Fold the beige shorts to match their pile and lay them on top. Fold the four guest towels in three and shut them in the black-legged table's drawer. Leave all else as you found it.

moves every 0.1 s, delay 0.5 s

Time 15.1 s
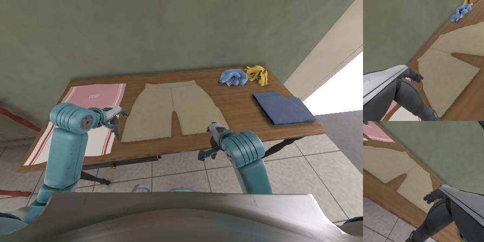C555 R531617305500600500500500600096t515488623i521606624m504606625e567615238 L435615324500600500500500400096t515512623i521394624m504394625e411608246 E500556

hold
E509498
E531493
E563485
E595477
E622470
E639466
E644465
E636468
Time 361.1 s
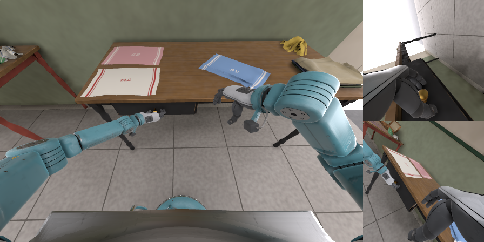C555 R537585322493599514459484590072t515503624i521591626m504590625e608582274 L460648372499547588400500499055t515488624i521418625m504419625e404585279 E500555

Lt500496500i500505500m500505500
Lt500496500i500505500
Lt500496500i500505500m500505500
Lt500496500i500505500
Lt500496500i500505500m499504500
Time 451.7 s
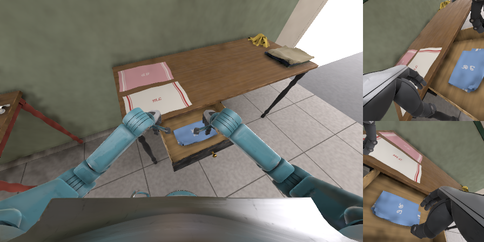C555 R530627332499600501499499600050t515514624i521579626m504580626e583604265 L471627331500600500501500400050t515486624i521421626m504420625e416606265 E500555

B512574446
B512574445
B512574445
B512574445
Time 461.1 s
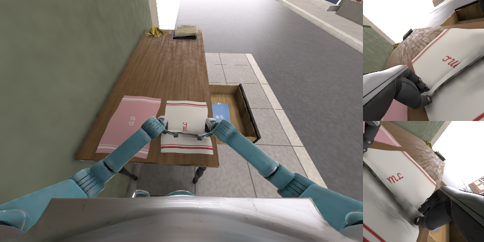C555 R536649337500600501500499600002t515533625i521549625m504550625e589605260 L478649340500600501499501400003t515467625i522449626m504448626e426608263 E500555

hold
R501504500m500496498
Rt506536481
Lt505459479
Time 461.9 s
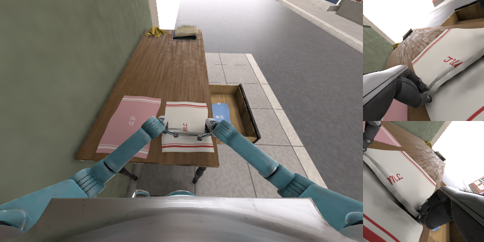C555 R536649336499600501500499600000t515539623i521549625m506542621e589606260 L478649340500600501499501400000t515464625i522451625m505451625e426608263 E500555

R501490501501500499500 L499491501500499500500
R501485502503500500500 L499485502503499500500
R500483502504500500500 L499483501504500500500
R500484502505500500500 L499483501505500500500
R501484502505500500500 L500484502505500500500
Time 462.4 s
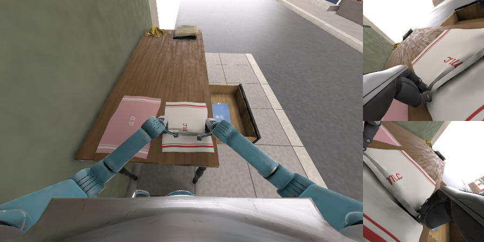C555 R536648336500600500501500600000t515540624i521549625m506542621e588606260 L478648339500600500499500400000t516464625i522451625m505452625e426608263 E500555

R501485501504500500500 L500485502504500500500
R500490501 L500491501
hold
L500500500
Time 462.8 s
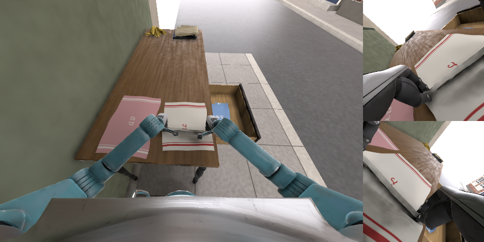C555 R536642337500600506500494600000t515540624i521549625m506542621e589605260 L477641340500600506500506400000t516463625i522451625m505452625e425608263 E500555

hold
hold
R500489503502500500500 L499489502502500500500
R499478506504500500500 L498478503504500500500
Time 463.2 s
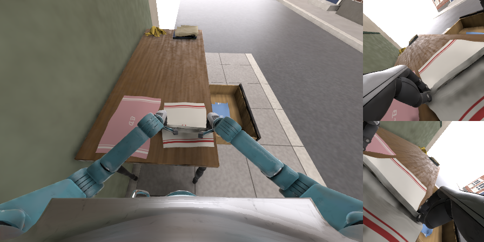C555 R536637338500600509501491600000t515540624i521549625m506542621e590605260 L477637341500600509500509400000t516463625i522451625m505452625e424607263 E500555

R498473507504500500500 L497473503504500501500
R498473507504499500500 L497473503504500501500
R498473508504499500500e501494513 L498473503504500500500e497495509
R499474507504500500500 L498474503504500500500
R498473507504500500500 L498473503504500500500
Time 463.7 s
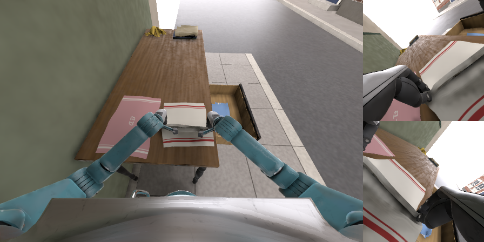C555 R536633339500599512501488599000t515540624i521549625m506542621e590604262 L477633341500599512500512401000t516463625i522451625m505452625e424607264 E500555

R498473507504499500500 L497473503504500500500
R498471507503499500500 L497471505503499500500
R497470506503500500500 L497470506503500500500
R497469506503500500500 L497470505503500500500
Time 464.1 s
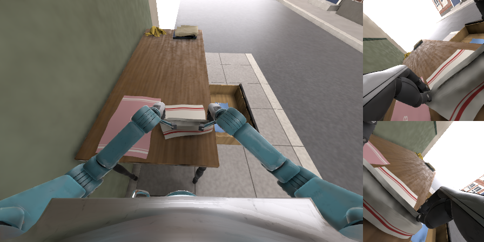C555 R535622342500598518500482598000t515540624i521549625m506542621e590602266 L476621343500598518500518402000t516463625i522451625m505452625e423605267 E500555

R497469505503500500500 L497470505503500500500
R497469505503500500500 L497468506503500500500
R497469506503500500500 L497469506503500501500
R497469506504500500500 L497469505503500500500e500488517
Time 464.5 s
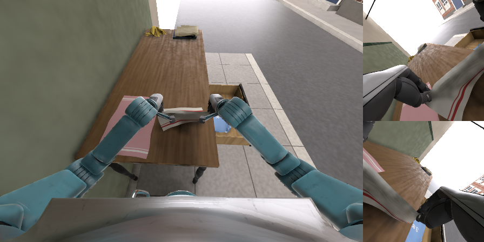C555 R534609345500597523499477597000t515540624i521549625m506542621e588600272 L475609345500597523500523403000t516463625i522451625m505452625e424603271 E500555

R497469505504500500500 L497469505503500500500
R497469505503500500500e495486519 L496469506503500500500
R497469506503500500500 L497469506503500500500
R497470506503500500500 L497469506504500500500
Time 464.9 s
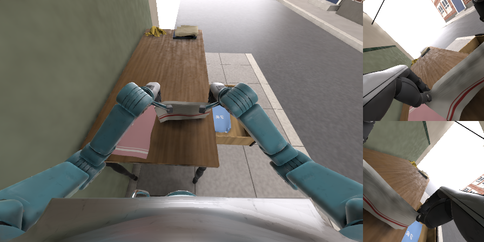C555 R532596347500596527499473596000t515540624i521549625m506542621e585597279 L474596347500596527501527404000t516463625i522451625m505452625e425600277 E500555

R497472505503500500500 L497471505
R499482503 L498482503502500500500
R500493501 L499494501
hold
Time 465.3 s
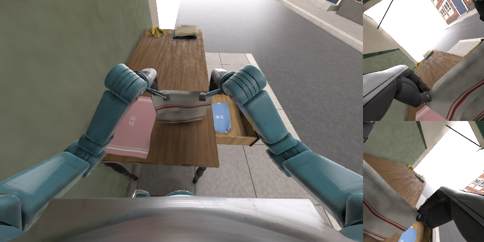C555 R531583350500595532499468595000t515540624i521549625m506542621e582592286 L472583350500595531501531405000t516463625i522451625m505452625e426594284 E500555

L500500500
hold
hold
hold
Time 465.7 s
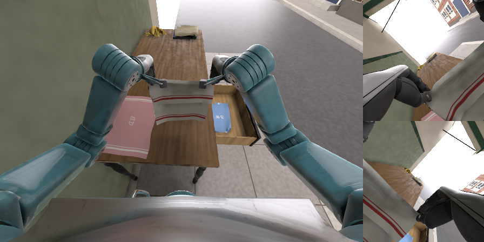C555 R530575351500594534499466594000t515540624i521549625m506542621e580588291 L472575351500594534501534406000t516463625i522451625m505452625e427591288 E500555

hold
hold
hold
B500498501
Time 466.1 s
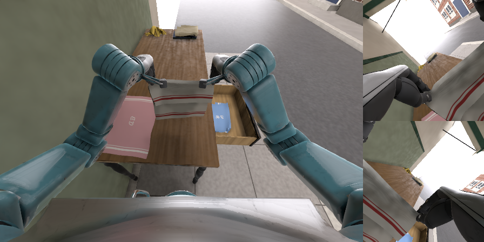C555 R530575351500594534499466594000t515540624i521549625m506542621e580588291 L472575351500594534501534406000t516463625i522451625m505452625e427591288 E500555

B500495503
B499491507
B499487510
B498483513
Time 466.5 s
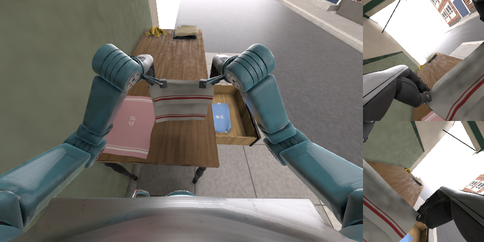C555 R530575351500594534499466594000t515540624i521549625m506542621e580588291 L472575351500594534501534406000t516463625i522451625m505452625e427591288 E500555

B498479516
B498474519
B498470522
B498467525
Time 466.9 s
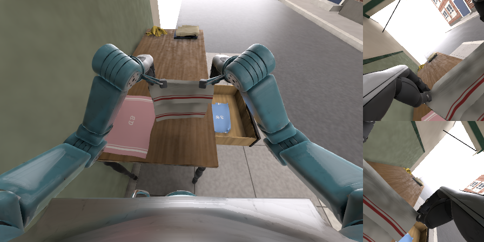C555 R530575351500594534499466594000t515540624i521549625m506542621e580588291 L472575351500594534501534406000t516463625i522451625m505452625e427591288 E500555

B498463528
B497460531
B497456534
B497453536
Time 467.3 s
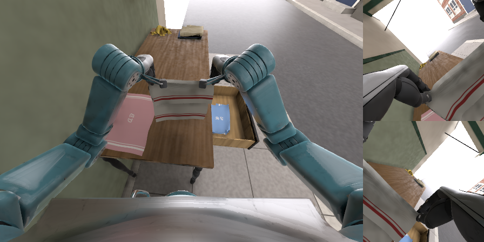C555 R530575351500594534499466594000t515540624i521549625m506542621e580588291 L472575351500594534501534406000t515463625i522451625m505452625e427591288 E500555

B497449538
B497446540
B497443543
B497441545
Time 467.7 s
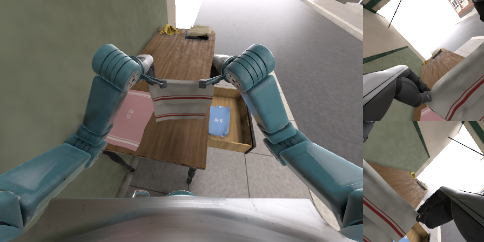C555 R530575351500594534499466594000t515540624i521549625m506542621e580588291 L472575351500594535501535406000t515463625i522451625m505452625e427591288 E500555

B497439547
B497436548
B496434550
B496432552
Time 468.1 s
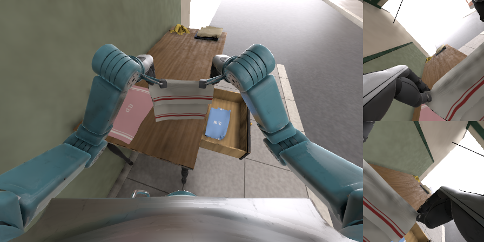C555 R530575351500594534499466594000t515540624i521549625m506542621e580588291 L472575351500594535501535406000t515463625i522451625m505452625e427591288 E500555

B497430553
B497429554
B497428554
B497427555
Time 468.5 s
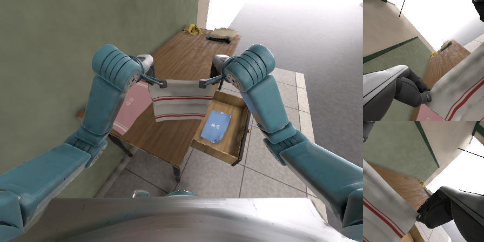C555 R530575351500594534499466594000t515540624i521549625m506542621e580588291 L472575351500594535501535406000t515463625i522451625m505452625e427591288 E500555

B497426556
B497425557
B497425557
B497425557
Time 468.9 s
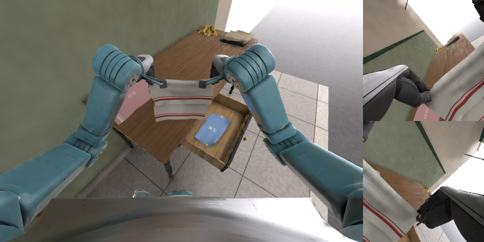C555 R530575351500594534499466594000t515540623i521549625m506542621e579588291 L472575351500594535501535406000t515463625i522451625m505452625e427591288 E500555

B496425556
B496426556
B497427556
B497427555
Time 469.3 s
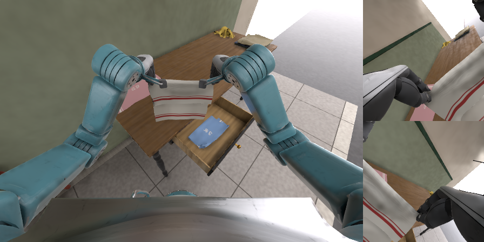C555 R530575351500594534499466594000t515540623i521549625m506542621e579588291 L472575351500594535501535406000t514463625i522451625m505452625e427591288 E500555

B497428554
B497430553
B497431552
B497433551
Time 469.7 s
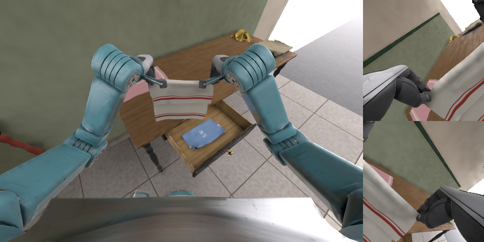C555 R530575351500594534499466594000t515540623i521549625m506542621e579588291 L472575351500594535501535406000t514463625i522451625m505452625e427591289 E500555

B497435549
B496438547
B496440545
B497443544
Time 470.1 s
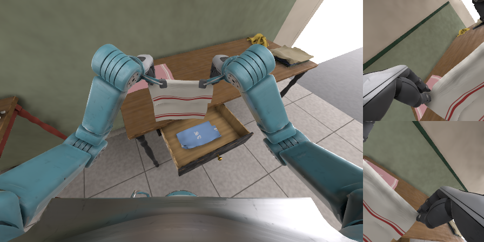C555 R530575351500594534499466594000t515540623i521549625m506542621e580588291 L472575351500594535501535406000t514463625i522451625m505452625e427591288 E500555

B497445542
B497448539
B497451536
B497455534
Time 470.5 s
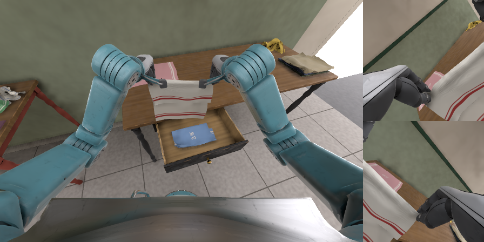C555 R530575351500594534499466594000t515540623i521549625m506542621e579588291 L472575351500594535501535406000t513463625i522452625m505452625e427591288 E500555

B497459532
B498462529
B498465526
B498469524
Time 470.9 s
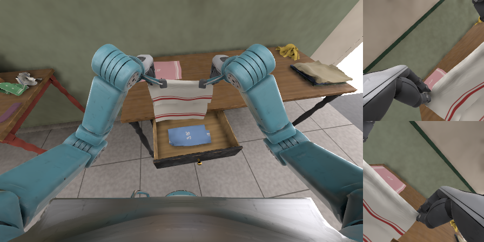C555 R530575351500594534499466594000t515540623i521549625m506542621e579588291 L472575351500594535501535406000t513463625i522452625m505452625e427591288 E500555

B498473521
B498477517
B498482514
B498486511
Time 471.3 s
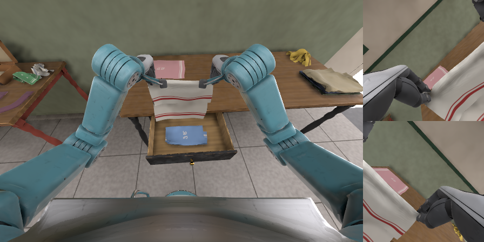C555 R530575351500594534499466594000t515540623i521549625m506542621e579588291 L472575351500594535501535406000t513463625i522452625m505452625e427591288 E500555

B499489508
B500493505
hold
hold
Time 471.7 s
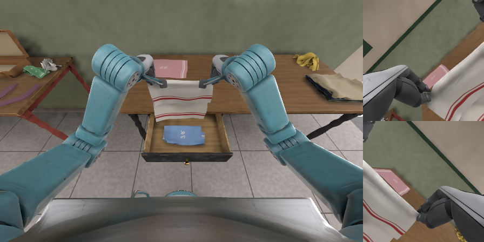C555 R530575351500594534499466594000t515540623i521549625m506542621e579588291 L472575351500594535501535406000t513463625i522452625m505452625e427591288 E500555

hold
hold
hold
hold
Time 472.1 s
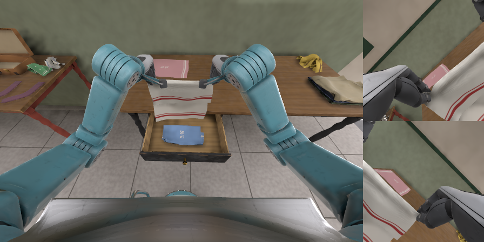C555 R530575351500594534499466594000t515540623i521549625m506542621e579588291 L472575351500594534501534406000t513463625i522452625m505452625e427591288 E500555

hold
hold
hold
L500500500
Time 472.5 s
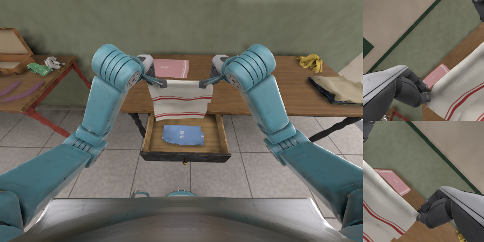C555 R530575351500594534499466594000t515540623i521549625m506542621e579588291 L472575351500594534501534406000t513463625i522452625m505452625e427591288 E500555

hold
R500500500
R500502499 L500502499
R501514492 L501514492
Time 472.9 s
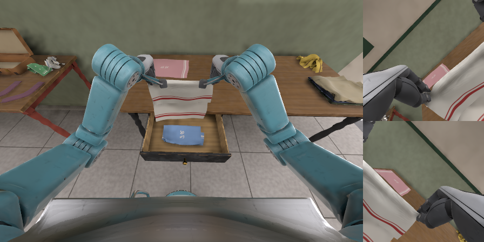C555 R530575351500594534499466594000t515540623i521549625m506542621e579588291 L472575351500594534501534406000t513463625i522452625m505452625e427591288 E500555

R503527483499500500500 L502527484499500500500
R503534479 L502534480
R503535479499501500500 L503535479498501500500
R503535479498501500500 L503535480
R503534480 L503535480
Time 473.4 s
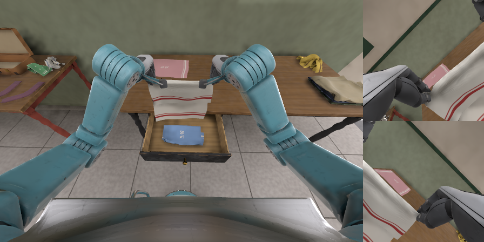C555 R530576351500594534499466594000t515540623i521549625m506542621e580590289 L472576351500594535501535406000t513463625i522452625m505452625e427592287 E500555

R503535480499500500500 L503535480499500500500
R503534480499500500500e515510472 L502534481498500500500
R502530483e512506477 L501530484e489507478
R501525487498500500500 L500525487499500500500
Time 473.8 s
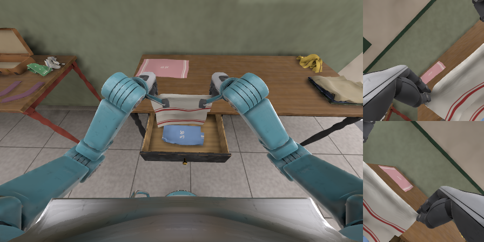C555 R532590343500594533500467594000t515540623i521549625m506542621e585598277 L473590343500595533500533405000t513463625i522452625m505452625e423600276 E500555

R499522489 L499523489498500500500
R499522489 L499522489
R500523489499500500500 L499522490
R500523489498500500500 L499522489499500500500
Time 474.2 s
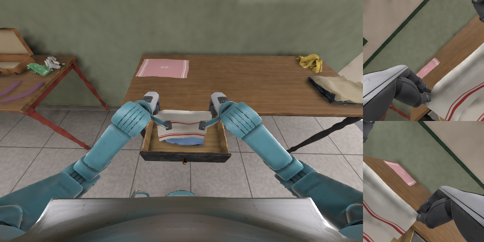C555 R533604334500595531501469595000t515540623i521549625m506542621e591602266 L474604334500595531500531405000t513463625i522452625m505452625e419605264 E500555

R500522489 L499523489498500500500
R500521491499500500500 L499521490
R500516496 L500516496
R500511501 L500511501
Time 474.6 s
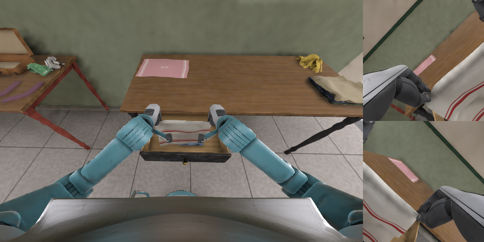C555 R533614329500596530501470596000t515540623i521549625m506542621e593604259 L474614329500596529500529404000t513463625i522452625m505452625e417607257 E500555

R500509504 L500509504
R501508505e503498502 L500509505
R501506508 L500506508
R501503512501500500500 L500503513
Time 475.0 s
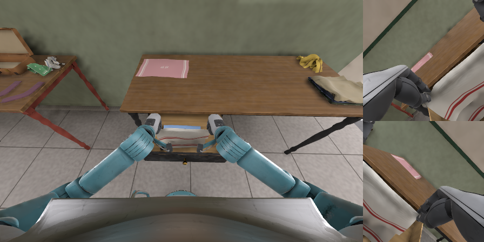C555 R533623325500596528501472596000t515540623i522549625m506542621e594605253 L474623325500596528500528404000t513463625i522452625m505452625e415608251 E500555

R501503515 L500502515501500500500
R501502515 L500502515
R501502515501500500500 L501502514501500500500e500497509
R501502514 L501502514e500497510
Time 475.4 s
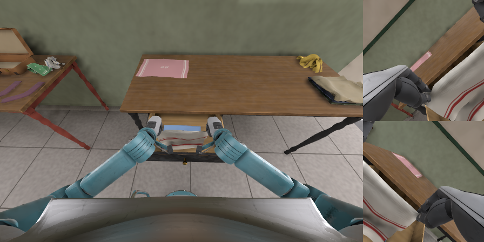C555 R533627327500596528501472596000t515540623i522549625m506542621e594605254 L474627327500596528500528404000t513463625i522452625m505452625e415608251 E500555

R501503514501500500500 L500503515501500500500
R501502515 L500503515
R501502515501499500500 L500502515502500500500
R501503514502499500500 L500503514
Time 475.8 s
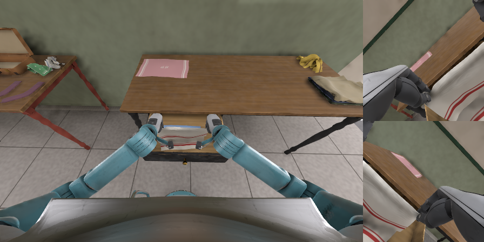C555 R533628333500596529501471596000t515540623i522549625m506542621e593605257 L474628333500596529500529404000t513463625i522452625m505452625e416608255 E500555

R501508515502500500500 L501508515502500500500
R501513516502500500500 L501513516502501500500
R501516517503500500500 L501516517502501500500
R501516516503500500500 L500517517503500500500
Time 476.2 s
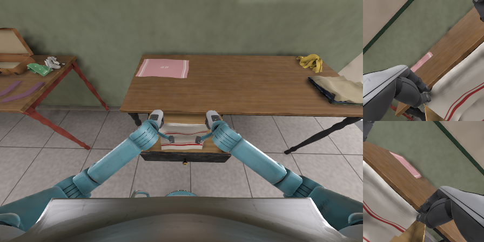C555 R533629339500596530501470596000t515540623i522549625m506542621e592604260 L474629339500596530500530404000t513463625i522452625m505452625e417607258 E500555

R501516516503500500500e497499506 L500516516
R501516517e497499507 L501516516503500500500
R502517517502499500500 L501516517
R501516515503499500500 L500516515502500500500
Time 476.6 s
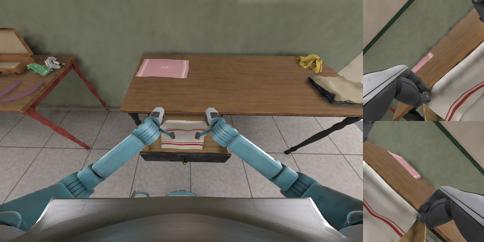C555 R533633346500595532501468595000t515540623i521549625m506542621e590605261 L475633346500595532499532405000t513463625i522452625m505452625e419607260 E500555

R501509510502500500500 L500510509
hold
L500500501501500500500
hold
